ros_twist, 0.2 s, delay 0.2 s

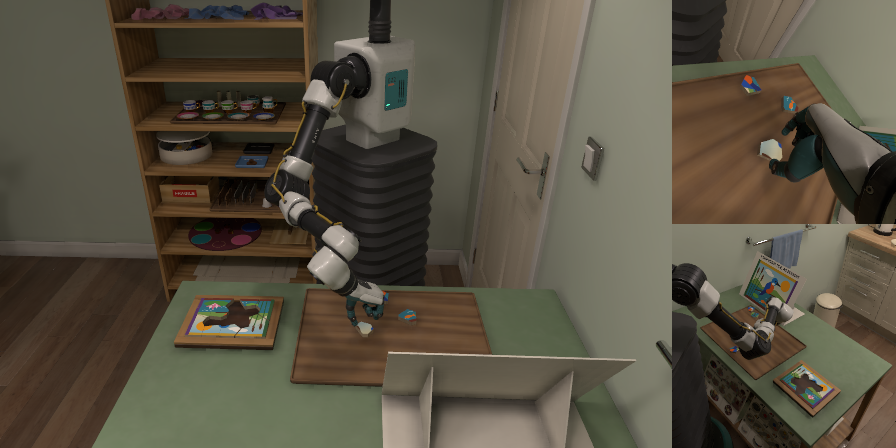R 378 -361 50, 1 2 -100, 24 97 2, 28, tips 15 17 124, 15 77 126, 7 43 74, -10 40 66, -21 39 59. Base. Camera 1179 -1038 898, -71 52 -48, 60 80 -1

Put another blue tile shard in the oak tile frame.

twist: {linear: {x: 0.001, y: 0.000, z: -0.033}, angular: {x: 0.00, y: 0.00, z: 0.00}}
gripper: {position: 0.028}
thumb: {thumb_x: 0.000, thumb_y: 0.000, thumb_z: 0.000}
index: {index_x: 0.000, index_y: 0.000, index_z: 0.000}
middle: {middle_x: 0.000, middle_y: 0.000, middle_z: 0.000}
ring: {ring_x: 0.000, ring_y: 0.000, ring_z: 0.000}
little: {little_x: 0.000, little_y: 0.000, little_z: 0.000}
cmd_vel: {linear: {x: 0.000, y: 0.000}, angular: {z: 0.00}}
